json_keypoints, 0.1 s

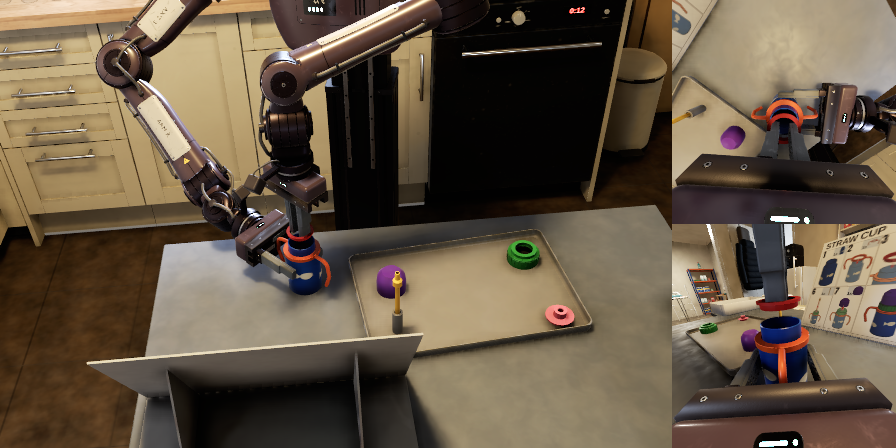R 507 -15 59, 50 86 -9, 87 -50 0, 61. L 507 -14 140, 0 0 -100, -58 -82 0, 13. Base. Camera 1483 273 974, -75 -17 -63, -18 98 -5
{"right": {"points": [447.0, -118.8, 69.4, 471.7, 5.0, 59.0, 541.7, -35.3, 59.1]}, "left": {"points": [507.1, -14.7, 259.9, 497.8, -27.5, 139.8, 516.6, -1.0, 139.9]}, "base": [0.0, 0.0, 0.000]}

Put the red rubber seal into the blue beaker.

{"right": {"points": [447.0, -118.6, 69.8, 475.9, 2.7, 59.3, 537.3, -32.6, 59.4]}, "left": {"points": [506.4, -14.8, 252.2, 496.1, -29.3, 132.2, 517.0, 0.1, 132.3]}, "base": [-0.1, 0.0, 0.000]}
